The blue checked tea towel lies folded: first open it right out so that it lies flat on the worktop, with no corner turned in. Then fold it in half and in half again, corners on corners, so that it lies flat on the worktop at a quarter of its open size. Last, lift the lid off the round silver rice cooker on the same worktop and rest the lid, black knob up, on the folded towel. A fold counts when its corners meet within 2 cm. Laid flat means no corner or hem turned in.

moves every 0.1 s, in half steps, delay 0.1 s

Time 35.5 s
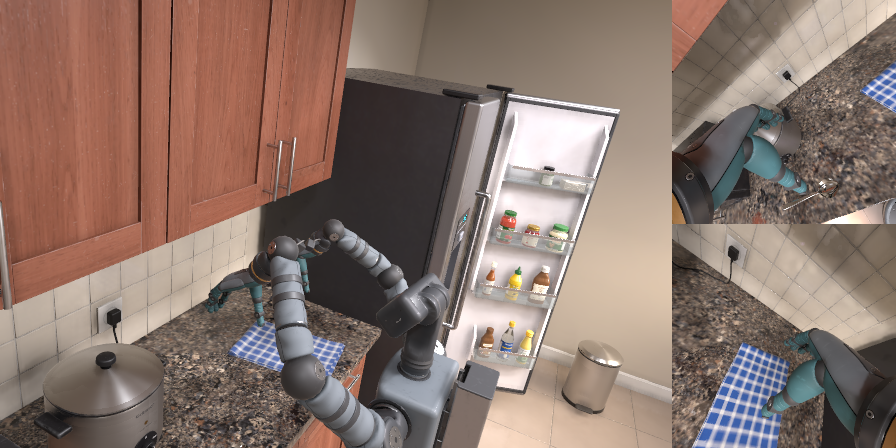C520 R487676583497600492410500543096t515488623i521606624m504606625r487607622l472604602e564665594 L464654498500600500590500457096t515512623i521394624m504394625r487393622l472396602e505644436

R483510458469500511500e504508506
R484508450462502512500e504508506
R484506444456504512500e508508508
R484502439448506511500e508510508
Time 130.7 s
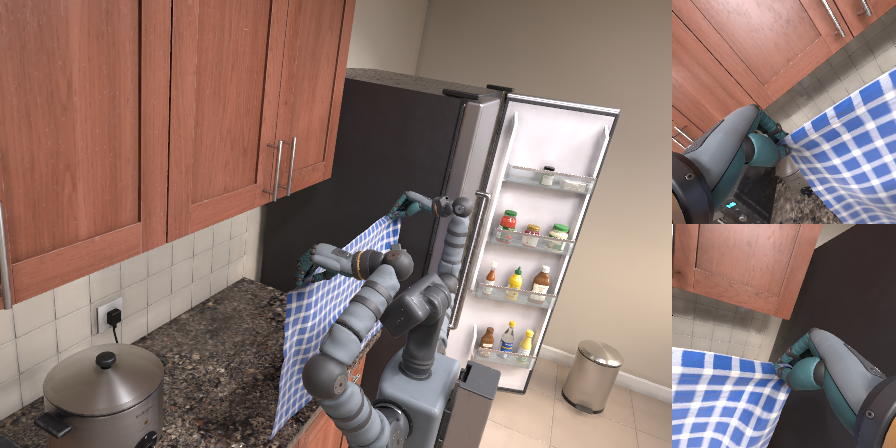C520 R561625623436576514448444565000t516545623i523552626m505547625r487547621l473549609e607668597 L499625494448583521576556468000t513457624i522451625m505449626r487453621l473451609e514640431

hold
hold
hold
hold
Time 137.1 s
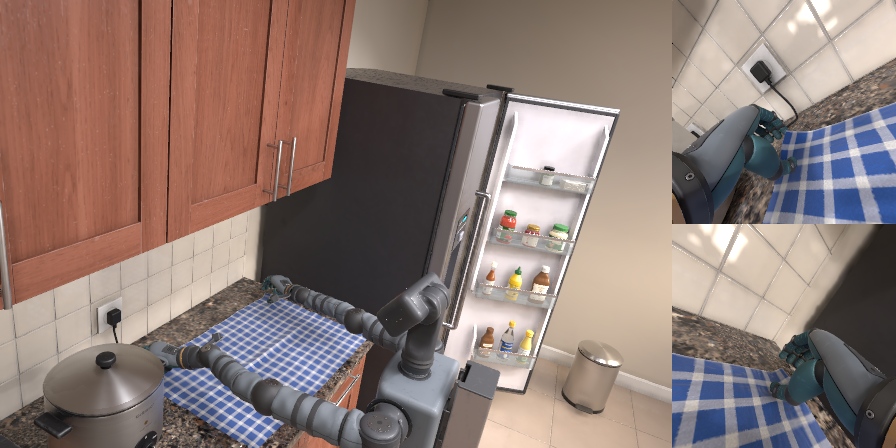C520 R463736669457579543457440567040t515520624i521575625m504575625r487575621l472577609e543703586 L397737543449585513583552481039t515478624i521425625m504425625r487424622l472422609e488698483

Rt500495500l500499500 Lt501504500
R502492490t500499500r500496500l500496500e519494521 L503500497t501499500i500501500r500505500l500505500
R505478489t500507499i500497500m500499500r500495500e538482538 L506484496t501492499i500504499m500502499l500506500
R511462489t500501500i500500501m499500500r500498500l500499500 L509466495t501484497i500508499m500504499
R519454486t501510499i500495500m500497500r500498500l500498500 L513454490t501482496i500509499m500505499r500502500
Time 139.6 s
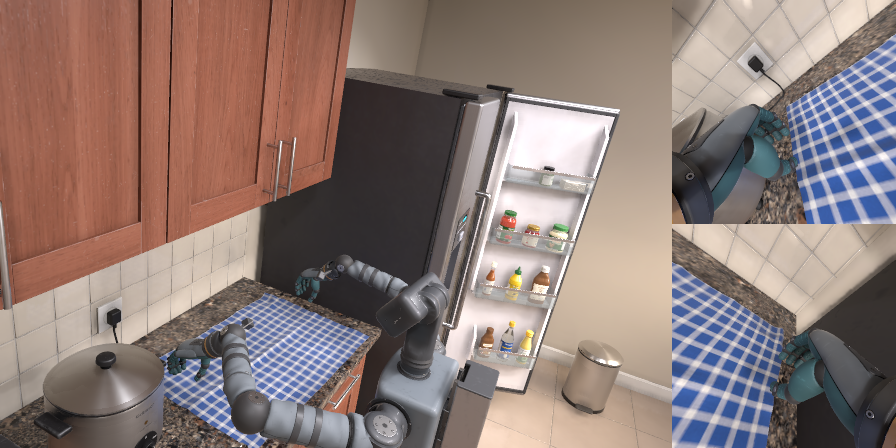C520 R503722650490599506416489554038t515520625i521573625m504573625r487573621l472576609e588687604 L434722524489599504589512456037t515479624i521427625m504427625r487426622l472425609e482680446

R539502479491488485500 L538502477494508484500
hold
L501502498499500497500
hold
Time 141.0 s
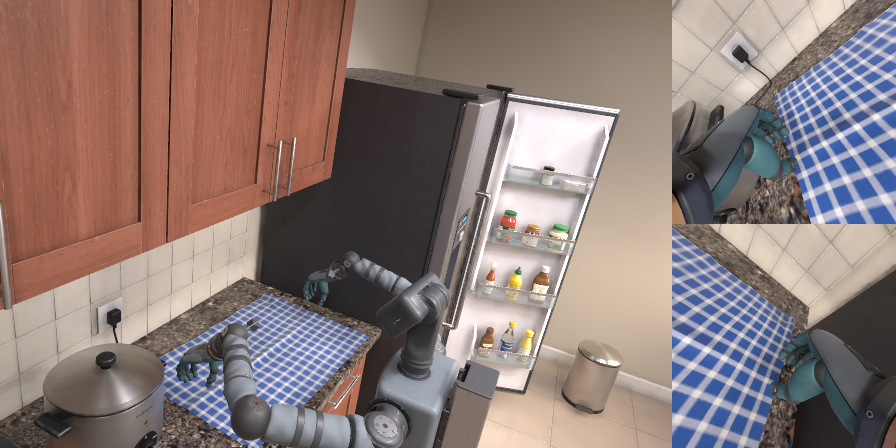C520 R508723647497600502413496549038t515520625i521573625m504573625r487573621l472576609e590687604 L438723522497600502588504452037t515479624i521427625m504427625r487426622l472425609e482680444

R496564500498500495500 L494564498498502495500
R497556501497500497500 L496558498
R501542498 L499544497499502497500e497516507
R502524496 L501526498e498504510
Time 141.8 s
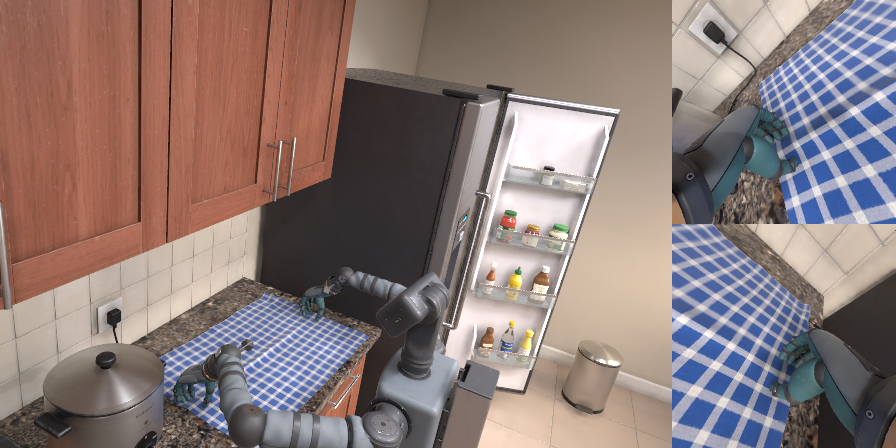C520 R507740647500600500413500549038t515520625i521573625m504573625r487573621l472576609e588690605 L437740522500600500587500451037t515479624i521427625m504427625r487426622l472425609e481686445

Rt501500500 Lt500501500
hold
Rt501504500i500497500m500498500r500497500l500496500 Lt500497500i500503500m500503500r500503500l500502500
Rt501505500i500495500m500496500r500495500l500494500 L503508497t500495500i500505500m500505500r500505500l500505500
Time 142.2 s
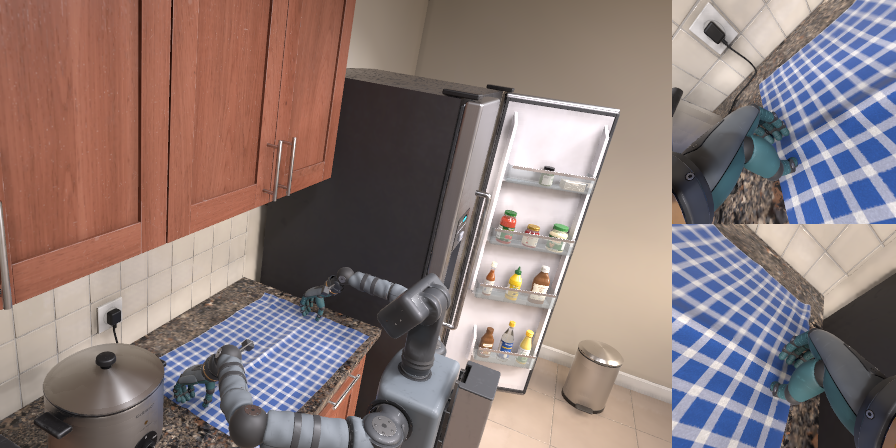C520 R507740647500600500413500549038t514520624i521573625m504573625r487573621l472576609e587691605 L437740522500600500587500451037t515479624i521427625m504427625r487426622l472425609e481686446

Lr500505500
Rt501506500i500495500m500496501r500495500l500495500 Lt500495500i500505500m500505500r500505500l500505500
Rt500506500i500495500m500496501r500495500l500495500 Lt501495500i500505500m500505500r500505500l500505500
Rt500506500i500495500m500495500r500495500l500495500 Li500505500m500505500r500505500l500505500
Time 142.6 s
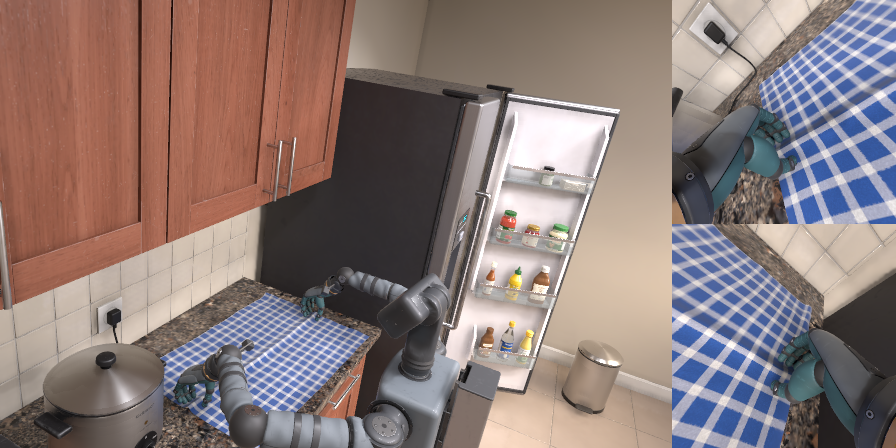C520 R507740647500600500413500549031t515523625i521568625m504569625r487568621l472569609e587691605 L437740522500600500587500451029t514476624i521432625m504432625r487432622l472430609e481686446

R501508498t500506500i500495500m500495500r500495500l500495500 Lt501495500i500505500m500505500r500505500l500506500
Rt500507500i500495500m500495500r500495500l500495500 Lt500495500i500505500m500505500r500505500l500506500
Rt501507499i500495500m500495500r500495500l500495500 Lt500494500i500505500m500505500r500505500l500506500
Rt501502499i500494500m500495500r500495500l500495500 Lt500494500i500505500m500505500r500505500l501506500
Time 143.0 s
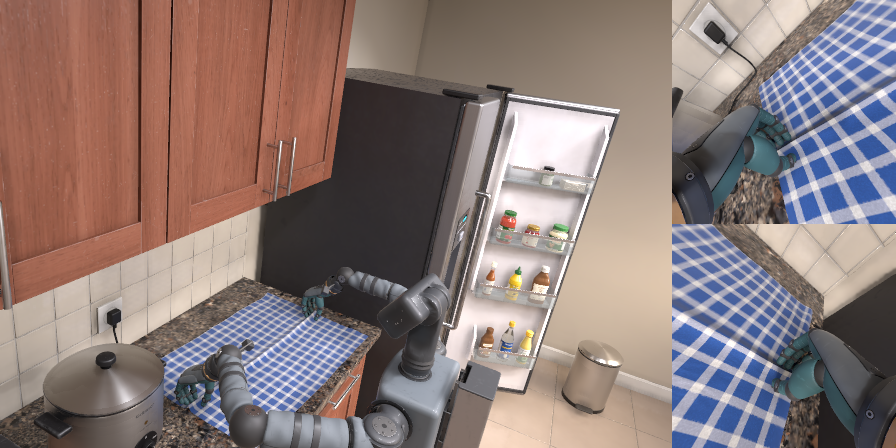C520 R507739647500600500413500549019t514527625i521561626m504562626r487561622l472562609e587690605 L437740522500600500587500451018t515472625i521438626m504439625r487439622l472438609e481686446

Ri500494500m500495500r500495500l500495500 Lt500494500i500506500m500505500r500505500l501506500
Ri500494500m500495500r500495500l500495500 Lt501493500i500506500m500505500r500505500l500506500
Ri500494500m500495500r500495500l500495500 Lt501492499i500506500m500505500r500505500l500506500
Ri500494499m500495500r500495500l500495500 L502510496t501491499i500507500m500505500r500505500l500506500
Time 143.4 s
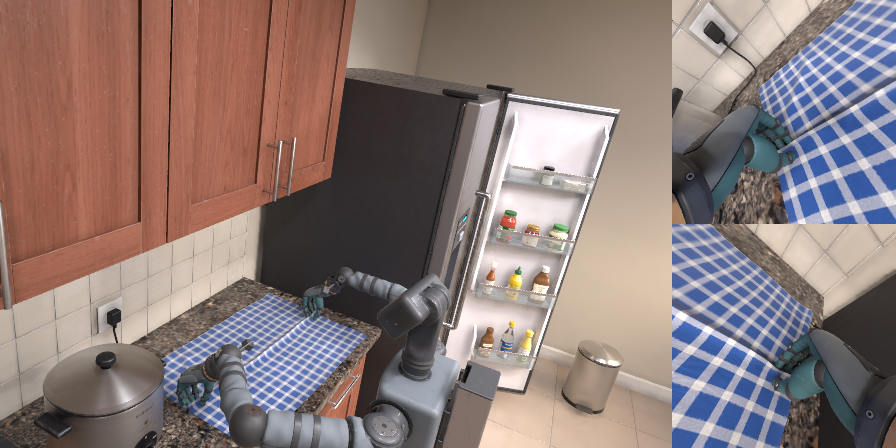C520 R507740647499600500413499549012t515528624i521554626m504556625r487555622l472556609e587691605 L437740522500600500587500451008t514468625i521444626m504445625r487445622l472445610e481686446

Ri500494499m500495500r500495500l500495500 Lt500491499i500507499m500505500r500505500l500505500
Ri500495499m500495500r500495500l500495500 Li500506499m500505500r500505500
Rm500495500 Lt500496499i500503499m500501500r500504500
Rt500508499i500497499m500499500 Lt502481493i498511496m500505497
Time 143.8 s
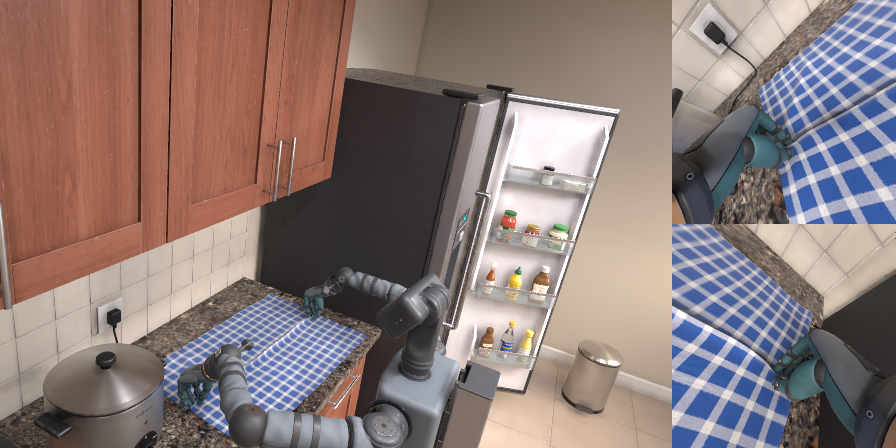C520 R507740647499600500413499549005t515529624i521547625m504549625r487549622l472550609e587691605 L437740522500600500587501451000t515463626i522448626m504449626r487451622l472451610e481686446

Rt502524493i499491496m500496498 Lt504467485i497519492m500509495
Rt504537484i498483491m501492495 Lt506457476i497525488m501512494
Rt505540480i497480489m501490494
Li496525487m501511494
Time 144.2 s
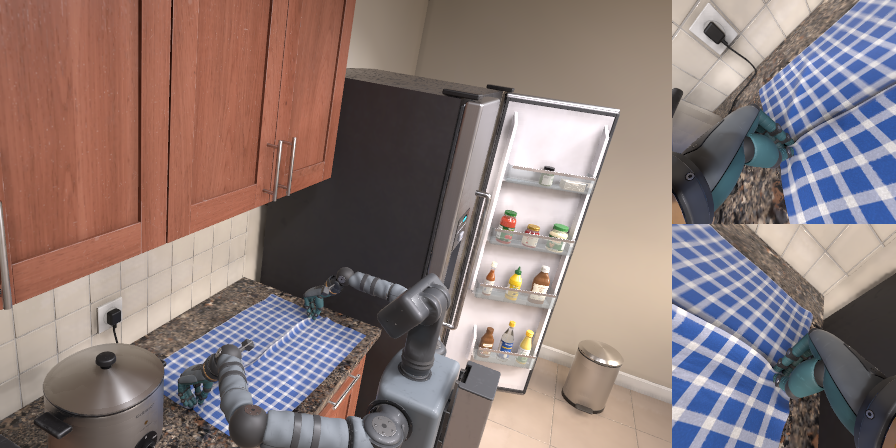C520 R507740647500600500413500549000t516535623i521547625m505548624r487547622l472549609e587691605 L437740522500600500587500451000t516462625i522449626m506451625r487453622l472451610e481686446

Ri497479488m500490495 Lt505457476
Rm501490495 L503508497
Rt505536481
R502506494m502491495
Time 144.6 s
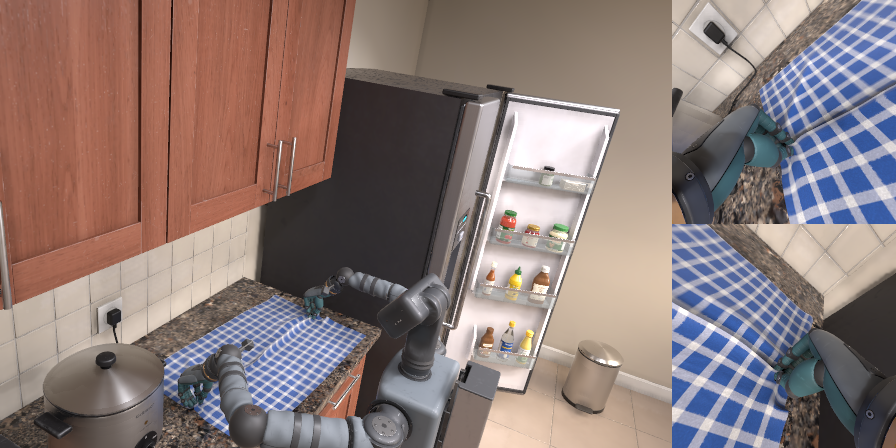C520 R507740647499600500413500549000t515537623i521548625m503545624r487547622l472549609e587691605 L437740522500600500587500451000t515460625i522448626m502453624r487453622l472451610e481686446

hold
L503508499
hold
R500506496
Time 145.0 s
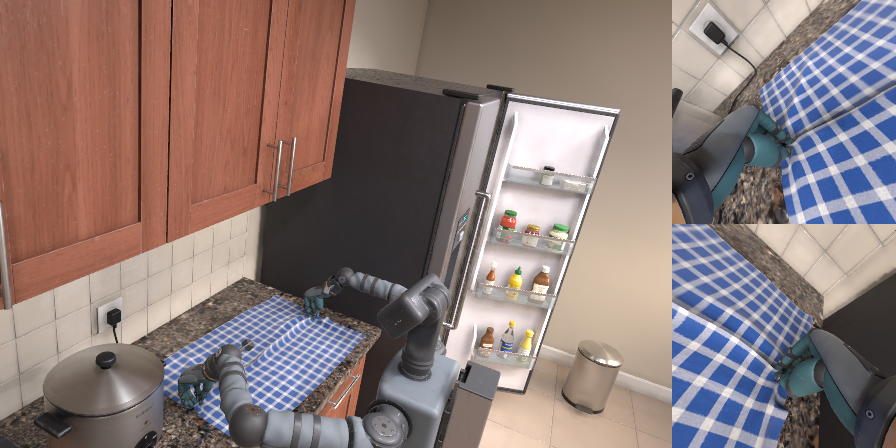C520 R507740647499600500413499549000t516537623i522548625m505546624r487547622l472549609e588691605 L437740522500600500587500451000t515460625i522448626m502453624r487453622l472451610e481686446

hold
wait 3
R502504494
R502494494 L503498497
R502482496 L503486497
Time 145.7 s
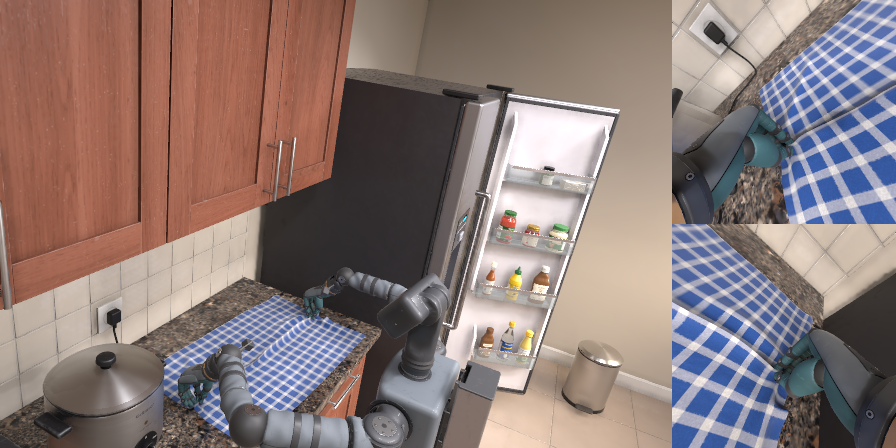C520 R507740647500600500413500549000t516537623i522548625m505546624r487547622l472549609e588691605 L437740522500600500587500451000t515460625i522448626m502453624r487453622l472451610e481686446

R502466496 L503470497
R504454495 L504456495
R504446495 L504448495
R502448496 L503448497
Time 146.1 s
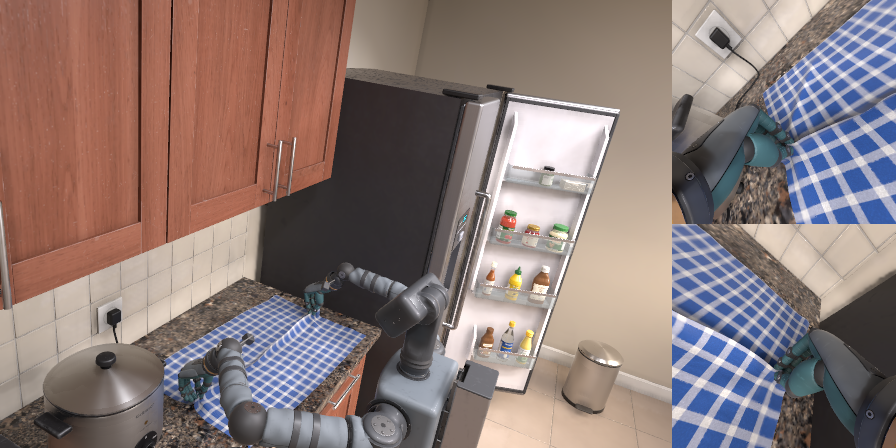C520 R507732647500600500413500549000t516537623i522548625m505546624r487547622l472549609e588688605 L437733522500600500587500451000t515460625i522447626m502453624r487453622l472451610e482683445

R500468496 L503468499
L501490498
R501498498
hold
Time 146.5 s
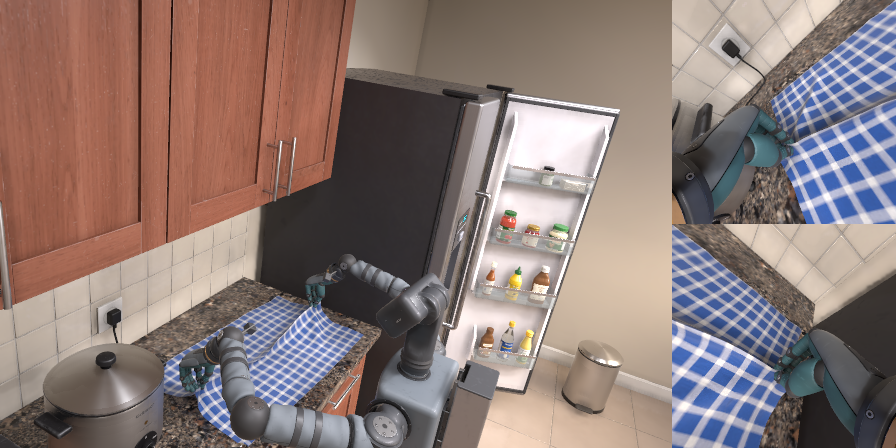C520 R507727647500600500413500549000t516537623i522548625m505546624r487547622l472549609e587687604 L438727522500600500587500451000t515460625i522447626m502453624r487453622l472451610e482681446

hold
hold
hold
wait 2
R499460497505498509500 L507460494505498509500
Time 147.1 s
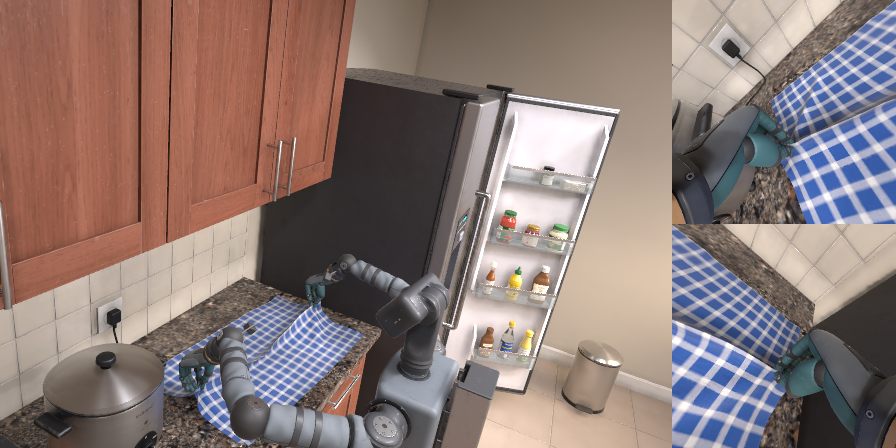C520 R507727647500600500413500549000t516537623i522548625m505546624r487547622l472549609e587687604 L438727522500600500587500451000t515460625i522447626m502453624r487453622l472451610e482681446

R496420500509496515500e505480498 L513422490508496516500
R497404501510496517500e501474498 L516404487510494517500
R496408500509496519500 L514408488508494516500
R495410502508496518500 L513412490508496516500
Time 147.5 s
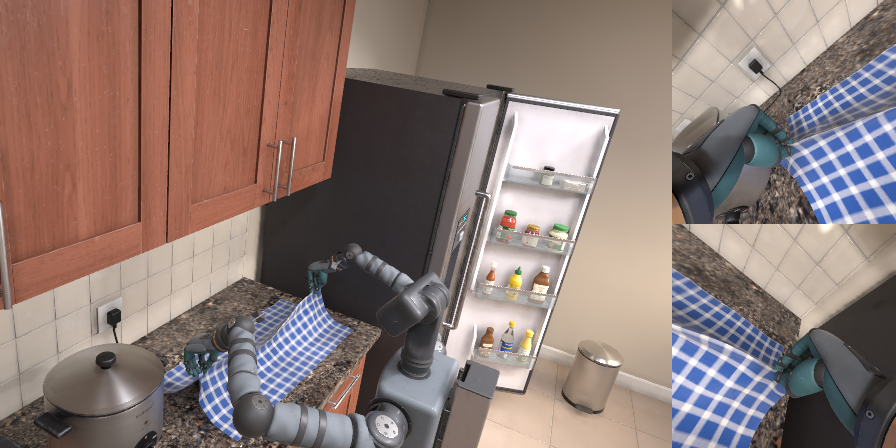C520 R506711648489599506412488546000t516537623i522548625m505546624r487547622l472549609e589684604 L439711521489599506588512454000t515460625i522447626m502453624r487453622l472451610e484676442

R492412503508496516500 L510412491508496518500
R488418504510496517500m500490494 L502418494509496519500e510474496
R482426506509496519500 L494428500509498519500e509474504
R472436510510498522500 L480438507509500519500
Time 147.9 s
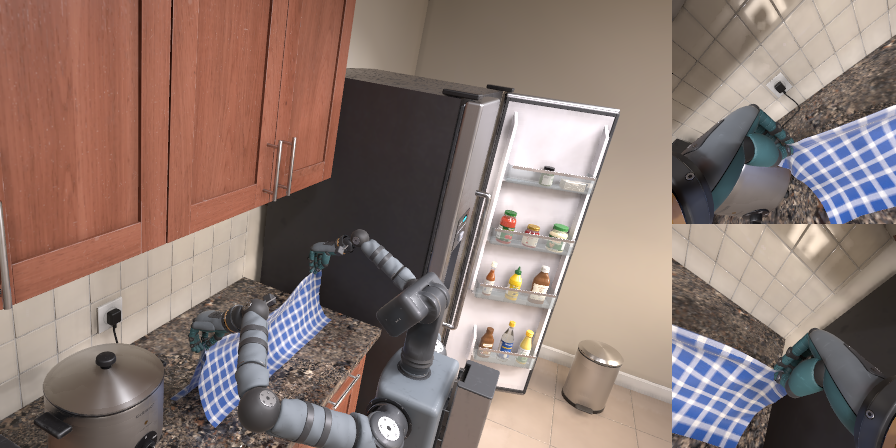C520 R502690650474596512414471542000t516537623i522548625m505546624r487547622l472549609e587679603 L439691521473596513586529459000t515459625i522447626m502453624r487453622l472451610e487668439

R466448514510500522500 L469448513511500520500
R461454516511500520500 L462456514510500522500
R458456517511500520500 L459458515510500522500
R459456515510500522500 L461456516510500522500
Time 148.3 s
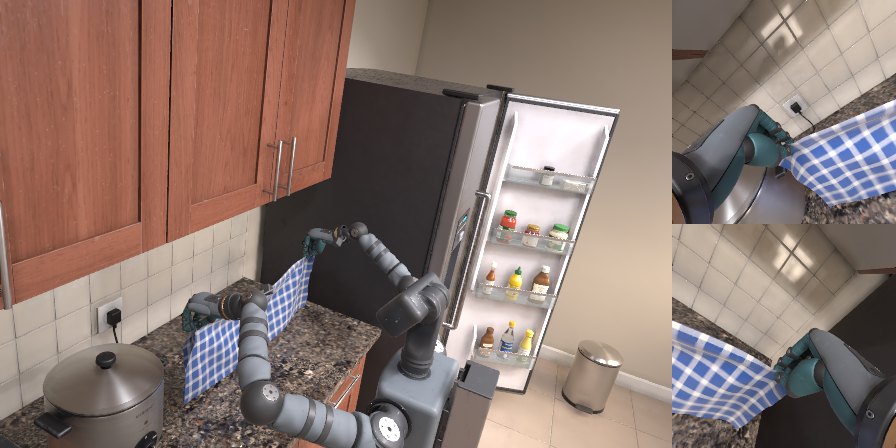C520 R493679655459589519419455538000t516537623i522548625m505546624r487547622l472549609e580677602 L431680525459589520580545461000t515459625i522447627m502453624r487453622l472451610e487667442

R464460513510500522500 L463460515509500519500i496528486
R480474507 L480476507505500513500
R496490500502502505500 L496492500
hold
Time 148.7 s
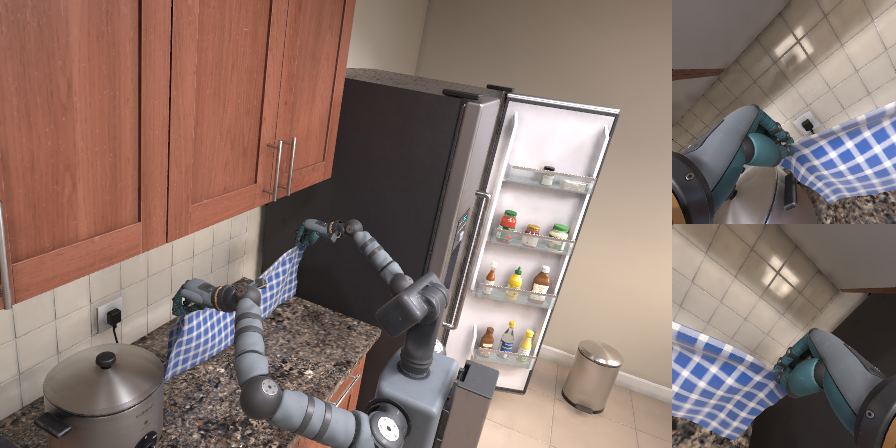C520 R487674657451584523424445536000t516537623i522548625m505546624r487547622l472549609e576676602 L425674528451584523576554463000t515459625i522447627m502453624r487453622l472451610e486667444

hold
hold
hold
R500500494
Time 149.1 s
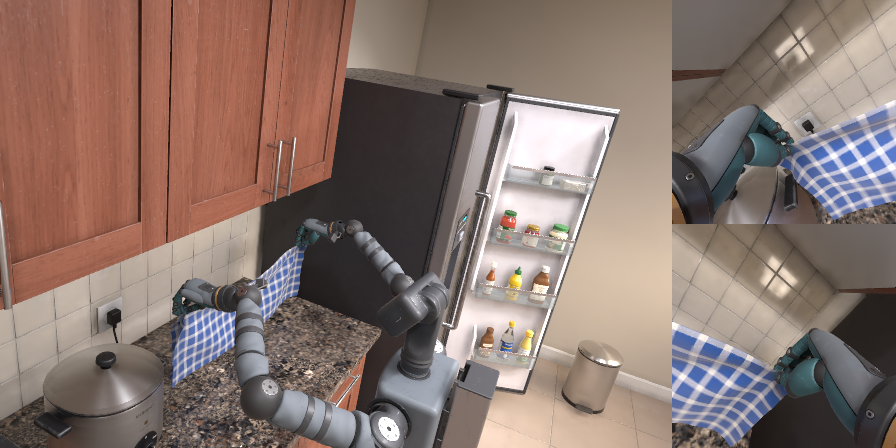C520 R487674658451584524425445537000t516537623i522548625m505546624r487547622l472549609e576677602 L425674528451584523575554463000t515459625i522447627m502453624r487453622l472451610e486667444

L500500494
hold
L502500496
hold
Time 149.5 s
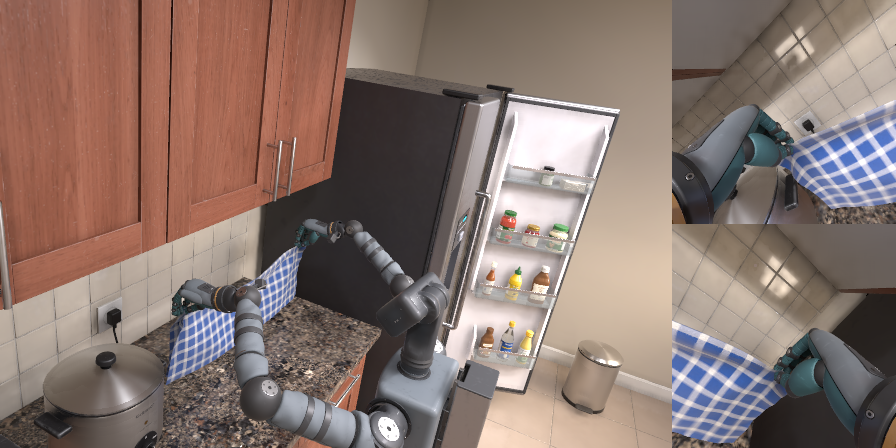C520 R487674657451584524425445536000t516537623i522548625m505546624r487547622l472549609e576677602 L425674527451584523576554464000t515459625i522447627m502453624r487453622l472451610e486667444

hold
hold
R505520493501498498500e506504502 L504522495501500498500
R508542492500498496500 L509544493
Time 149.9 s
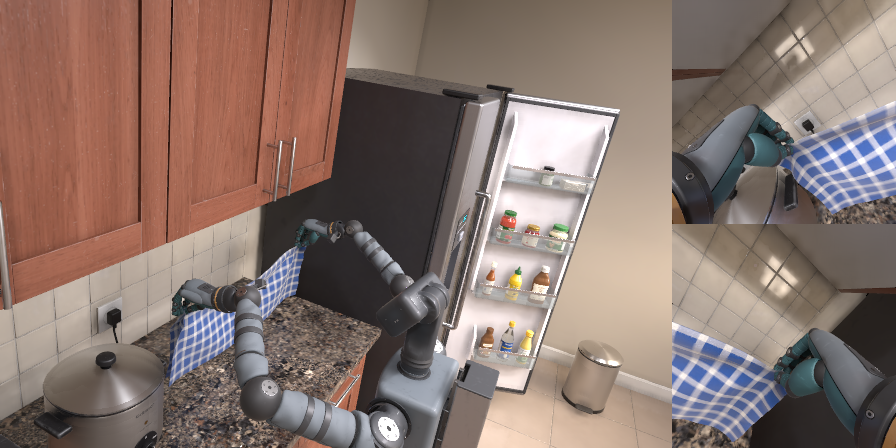C520 R487674657451584524425445536000t516537623i522548625m505546624r487547622l472549609e576677602 L425675527451584523576554464000t515459625i522447627m502453624r487453622l472451610e486667444

R520550489496500494500 L518550488498500495500e497514486
R531548483497500492500 L531546483495500491500e501508483
R545544475496500490500 L544544477496500490500e502506479
R551544471494500489500 L552546474495500487500
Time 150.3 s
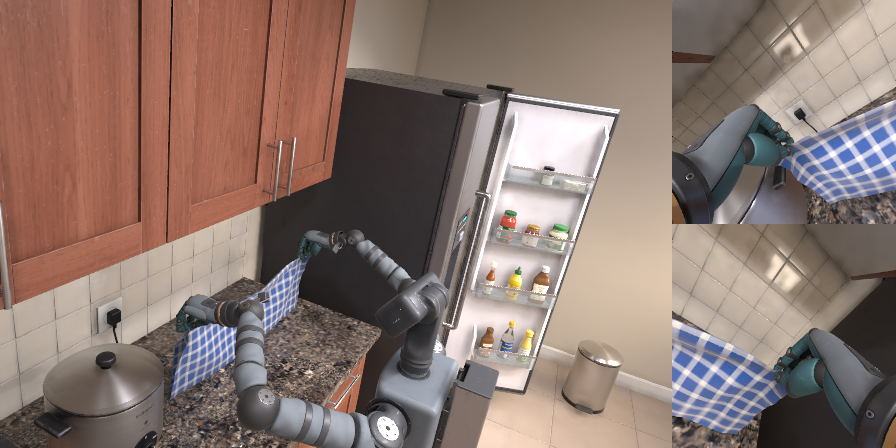C520 R494687654456587521421451537000t516537623i522548625m505546624r487547622l472549609e587682604 L431687524456587521579549462000t515459625i522447627m502453624r487453622l472451610e486670439

R554544470494500489500 L553544472495500487500
R553546472495500487500 L551546471495500487500
R552544474493500486500 L550546473493500486500
R552544474493500486500 L552546474493500486500
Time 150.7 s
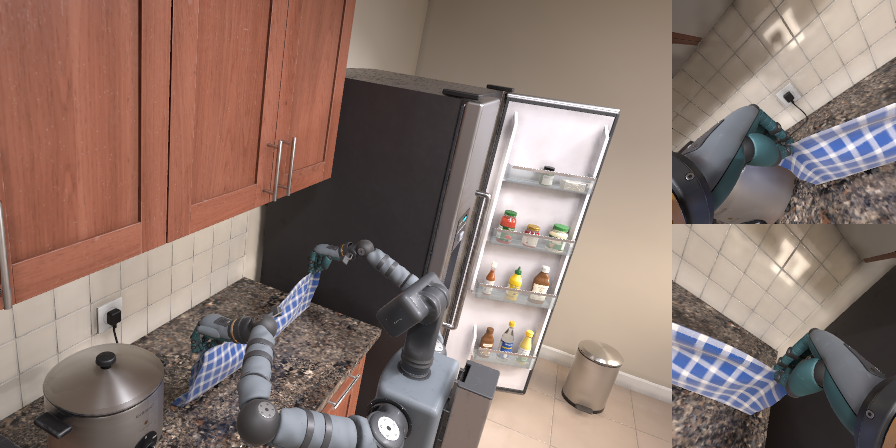C520 R505697648465592517417461540000t516537623i522549625m505546624r487547622l472549609e599686604 L443697519464592517583539460000t515459625i522447627m502453624r487453622l472451610e487673433

R551544471493500486500 L552546474493500486500
R553544472494500484500 L553546472494500484500
R552544474494500484500 L552546474494500484500
R550544473493498486500 L549544475493500486500e504504486
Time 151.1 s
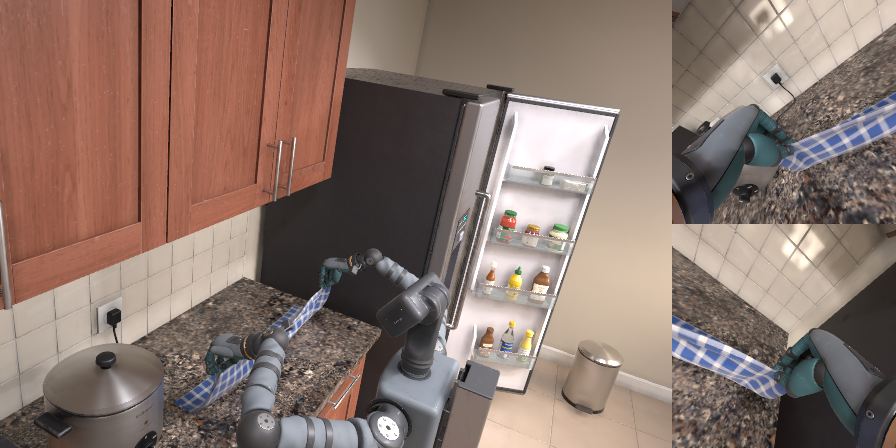C520 R517708643475596512414472542000t516537623i522549625m505547624r487547622l472549609e608690602 L455708513475596512587528459000t515459625i522447627m502453624r487453622l472451610e488675429

R548544474493498486500 L548546474493500486500e505502489
R547546476494500484500 L547546476494500484500
R543548479494500484500 L544548477494500484500
R539548479493500486500 L539548479493500486500
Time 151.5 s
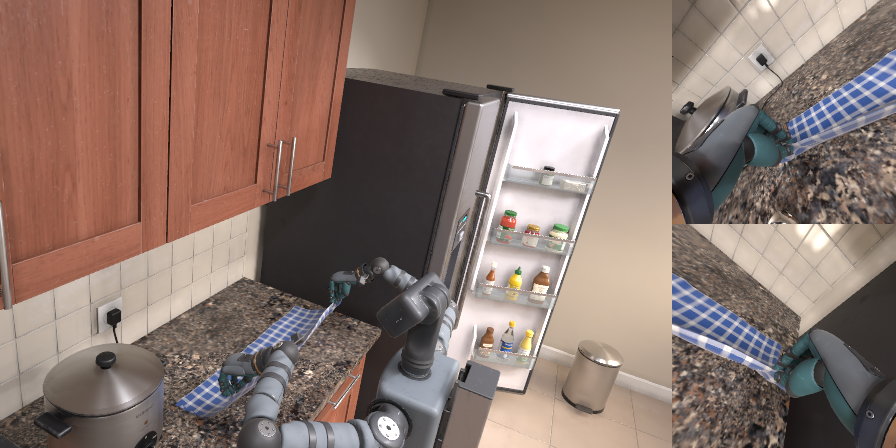C520 R526717638484598508411482542000t516538623i522549625m505547625r487547622l472549609e614692600 L464717509484598508589518458000t515459625i522447627m502453624r487453622l472451610e489676426

R537546479493500486500 L539550479492500484500
R539546479494500484500m500489494 L539548479492500484500
R538544481494500484500 L536546480493500486500
R536540480493500486500 L536542480493500486500
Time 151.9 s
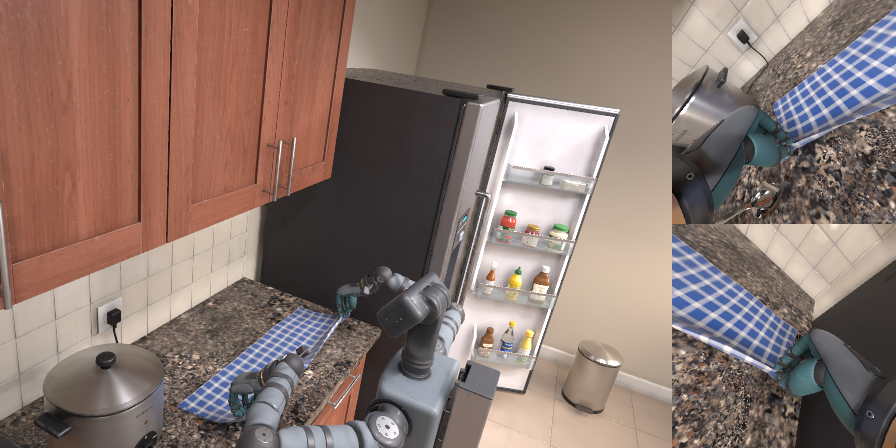C520 R535728634495600503410495543000t516538623i522549625m505547625r487547622l472549609e619693597 L473728504495600502590505457000t515459625i522447627m502453624r487453622l472451610e488679425

R536534480495500487500 L536536480495500487500
R536530482494500489500 L536530482496500490500
R534524482496500490500e511510489 L534526482496500490500
R531520483496500490500t505535481 L530520484496500490500
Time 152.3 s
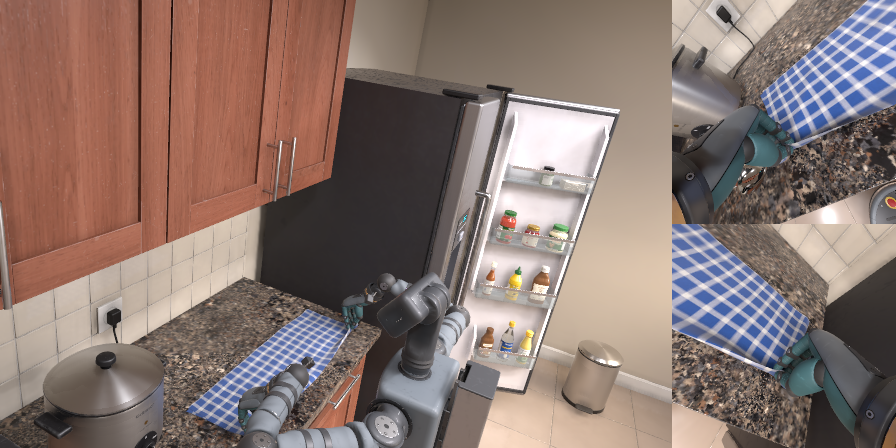C520 R544736630505600497410506543000t515538623i522549625m504546625r487547622l472549609e624695594 L482736500505600498590494457000t515459625i522447627m502453624r487453622l472451610e488683424

R518510488 L518512488
hold
R501500498 L501500498
hold
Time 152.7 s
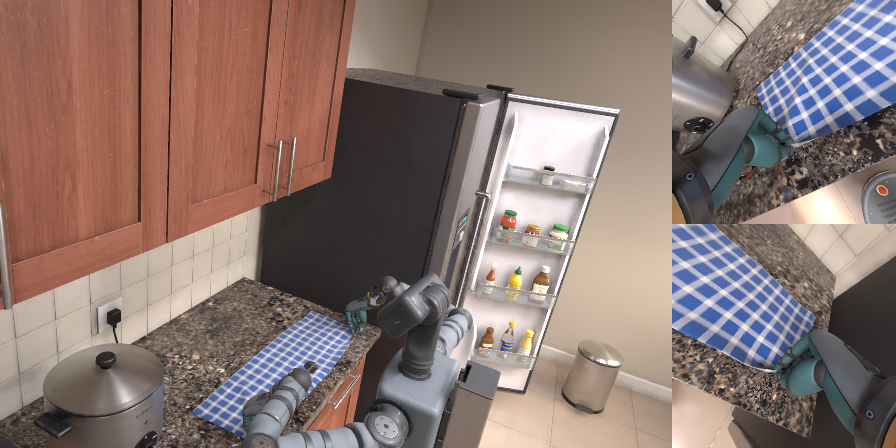C520 R546738629508600496410509543000t515538623i522549625m504546625r487547622l472549609e625695594 L484738499508600496590491457000t515459625i522447627m502453624r487453622l472451610e488683423

hold
hold
R501498498
R502498501
hold
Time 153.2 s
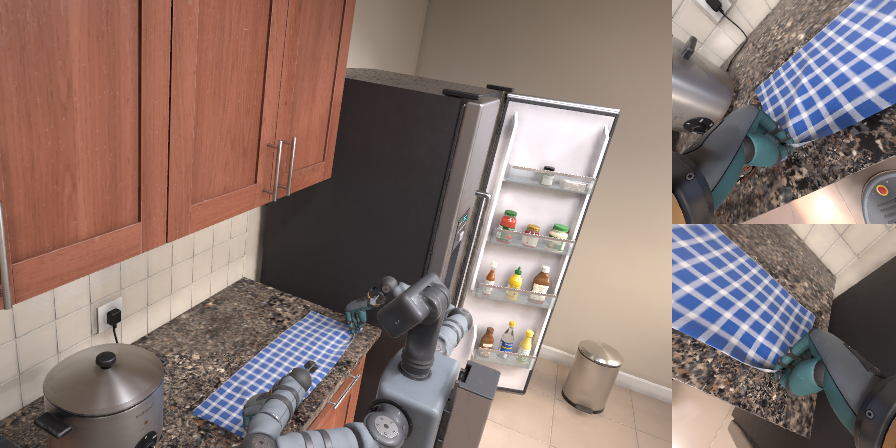C520 R546738629508600496410509543000t515538623i522549625m504546625r487547622l472549609e625695594 L484738499508600496590491457000t515459625i522447627m502453624r487453622l472451610e488683424

R501498498
hold
hold
Rt504530485i497481491m501494496r500503501l499503501 L503500499t504465481i497523489m502506496r500496501l499497501
R503498497t501508497i499503500m500512501r500512502l497515503 L503500497t501490495i499502498m501490501r499485502l497484503
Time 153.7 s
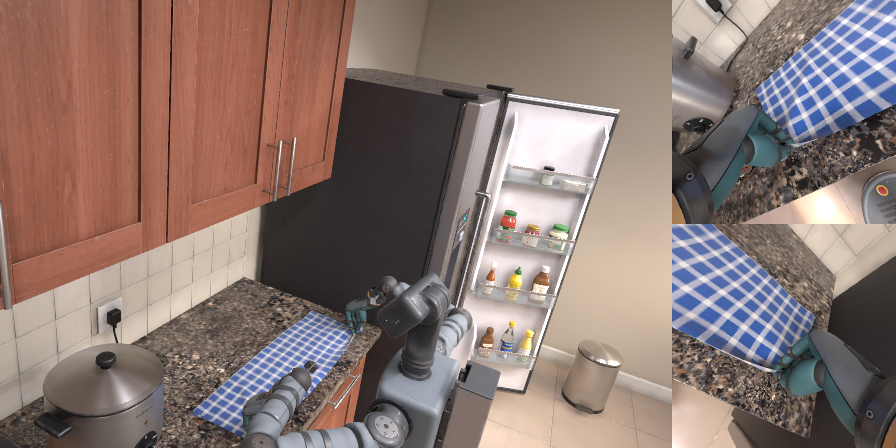C520 R546738629508600496410509543000t515538623i522549625m504546625r487547622l472549609e625695594 L484738499508600496590491457000t515459625i522447627m502453624r487453622l472451610e488683424

R504498495t500480502i500527502m499528503r497534502l498532502 L504500495t500523501i499477501m501470502r497468502l499468501e502492501
R504498495t500469502i500533500m499537502r500534500l502529500 L504498495t500534500i499473499m501465501r500470500l501467499
R507498494t500467501i499527499m500527499r501523498l503522497 L507496494t500537501i499475499m502474500l503478497
R509494495t499483500i499515498m500514498r502509498l502511497 L509496493t500518499i500485498m501487499r502491498l502490498
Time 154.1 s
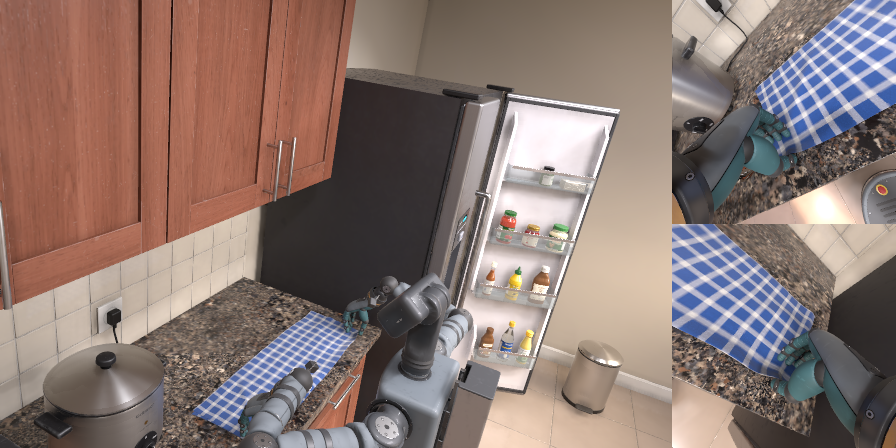C520 R547738629508600496410509543045t516517625i522576627m504578627r486580624l471579611e625696594 L485738499508600496590491457043t515482625i521425627m503422626r486422624l471418611e489682424

R509488493t499495500r501503499 L509488493r501494498l501496499
R509478493m500501500 L511478494
R509466493t500501500 L509466495t500499500l501499499
R503458493500498500500 L507458499500502500500r500499500l501500500
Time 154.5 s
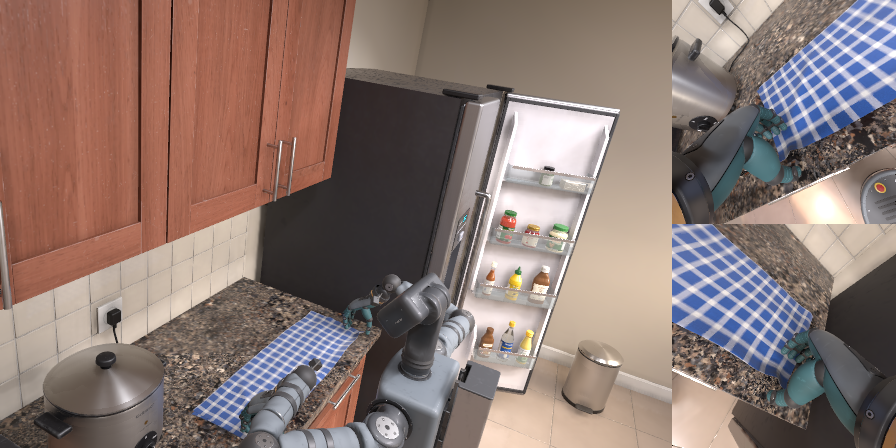C520 R549733628508600496410509543063t515508625i521586625m504586625r487586622l472588609e627696593 L487733498508600496590492457063t515492624i521414625m504414625r487414621l472412610e489680423

R486458488500492500500 L506458511500508500500
R468462484501486503500 L505466524502516501500
R446470478500478504500 L504474536504526502500
R430476471500470504500 L509482547503532503500
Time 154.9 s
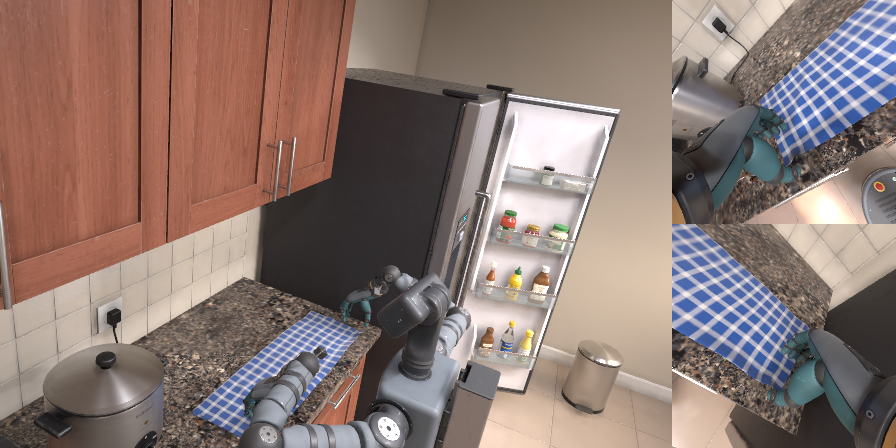C520 R542725625506600497406507534063t515508625i521586625m504585625r487586622l472588609e621694596 L488725503506600497584493447062t515492624i521414625m504414625r487414621l473412610e489677425

R421480465500466504500 L509486551503534503500
R421482465500466504500 L508486553504536502500
R421482465502466505500 L511486552504536502500e490492530
R421482465501464507500 L511486552505534504500
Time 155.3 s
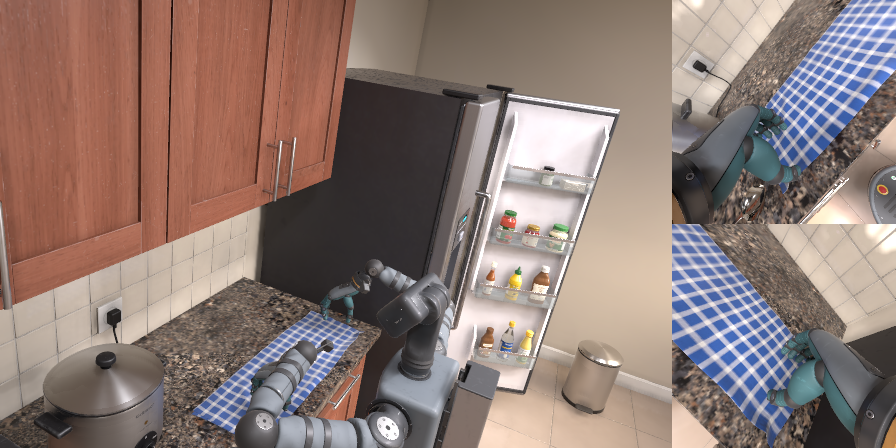C520 R527722619504600499401504511063t515508625i521586625m504585625r487586622l472588609e612691601 L490723514504600497569495428062t515492624i521414625m504414625r487414621l473412609e487676431

R423482466501464507500 L510486554505534504500
R426486465500466504500 L510486554504536502500
R436492460501466503500e435480505 L511486552504536502500
R448500459501466503500 L511488552506534502500
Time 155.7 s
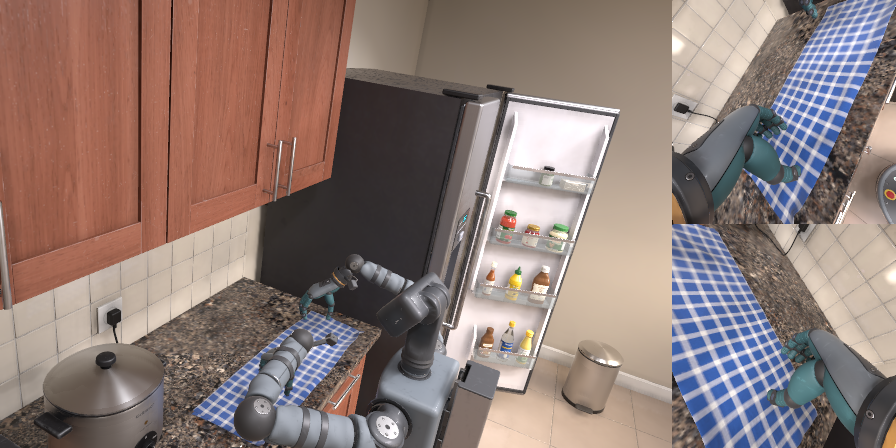C520 R510719612501600500401501484063t515508625i521586625m504585625r487586622l472588609e596688604 L492720526501600498548498412062t515492624i521414625m504414625r487414621l473412609e485675439

R459502459501466503500 L516494550504534502500
R463508459499466502500 L522502550502536501500
R464510457499466502500 L525508549502536501500
R464512457500464500500 L528512548502536501500e496508550
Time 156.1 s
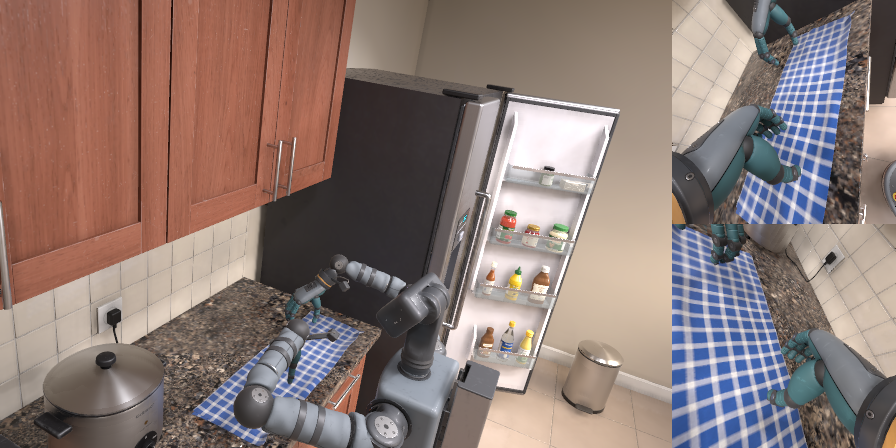C520 R499720602500600500410500456063t515508625i521586625m504585625r487586622l472588609e583686604 L496720540500600500519500402062t515492624i521414625m504414625r487414621l473412609e483677451

R465512455500464500500 L530512547502536501500e498510551
R465510455500466500500 L530512547502534501500
R466510456500466500500 L529514549500534500500
R464510457500466500500 L529512549500536500500
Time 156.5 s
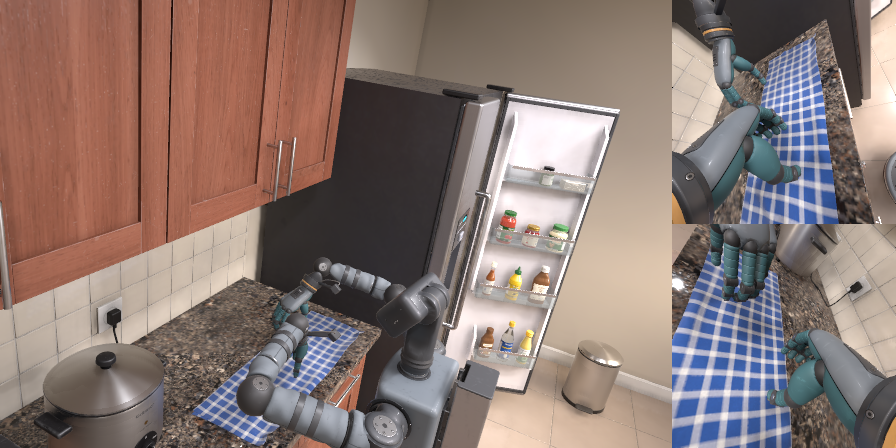C520 R491723594500600500423500436063t515508625i521586625m504585625r487586622l472588609e573686603 L502722550500600500496500400062t515492624i521414625m504414625r487414621l473412609e482679460

R464510457500466500500 L530512547502536501500
R464510457500466500500 L530514547502536501500
R465510455500464500500 L532514548502536501500
R468508458502468501500 L529512545500532500500
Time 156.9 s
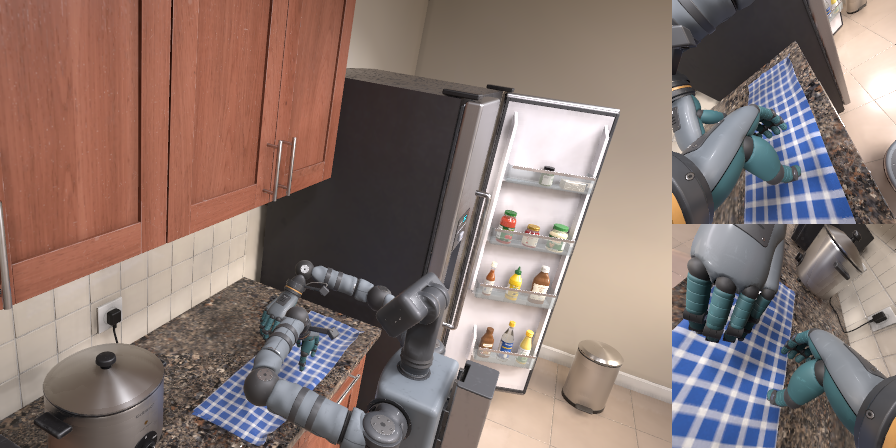C520 R482726584500600500446500416063t515508625i521586625m504585625r487586622l472588609e555687596 L509726563500600500465500406062t515492624i521414625m504414625r487414621l473412609e485685477

R483506473502480501500 L517506527500520500500
hold
hold
hold
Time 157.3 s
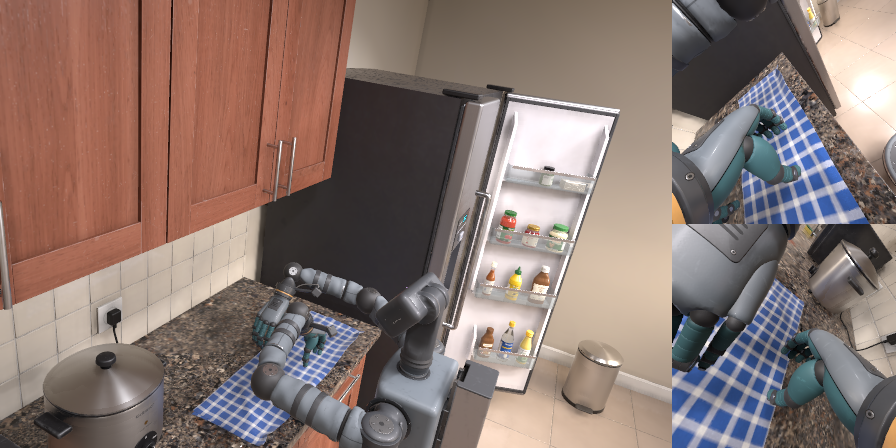C520 R479726581500600500454500411063t515508625i521586625m504585625r487586622l472588609e551688593 L511727566500600500457500410062t515492624i521414625m504414625r487414621l473412609e487687481

R501498498
hold
R503512497500502500500 L502512496
R506534496e503514503 L504536495500502500500
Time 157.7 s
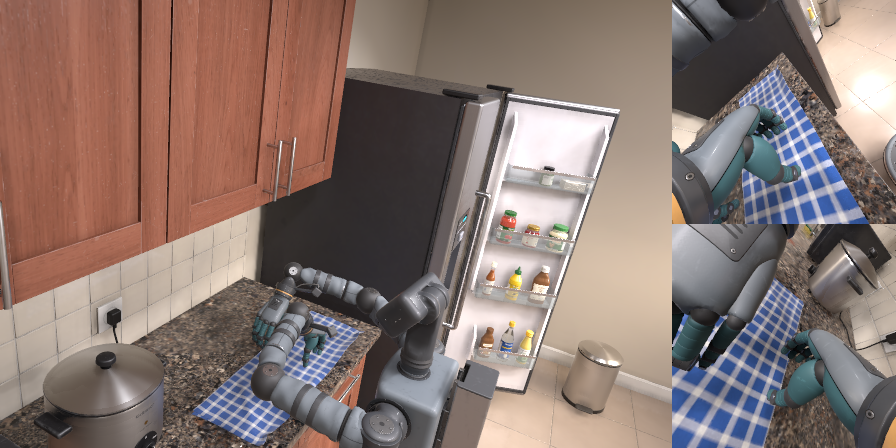C520 R479727581500600500454500411063t515508625i521586625m504585625r487586622l472588609e551688593 L511727566500600500457500410062t515492624i521414625m504414625r487414621l473412609e487687481

R507548499500504500500e508518506 L504550495500504500500
R507550499500504500500 L502550496502504501500
R505540498 L502540496
R503526497 L502526494
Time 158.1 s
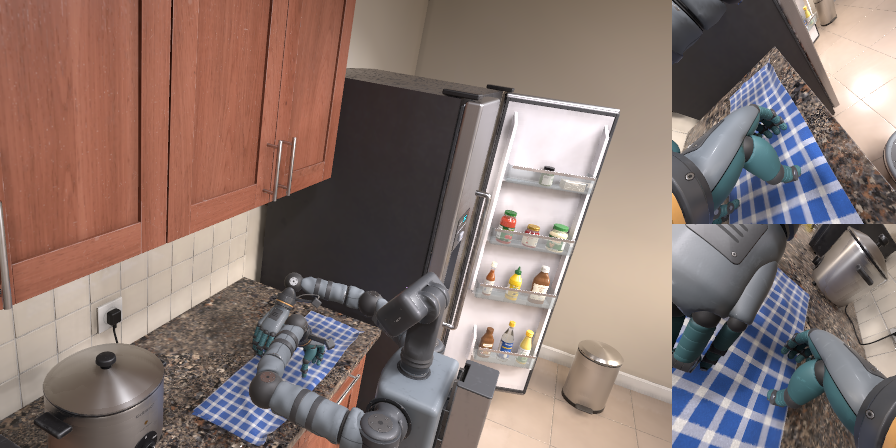C520 R480738582500600500452500412063t515508625i521586625m504585625r487586622l472588609e553692595 L511738566500600500455500411062t515492624i521414625m504414625r487414621l473412609e486693481

R502516496 L502516496e501508503
R502514496 L502514496e501506503
R503514497 L502514496e501506503
hold
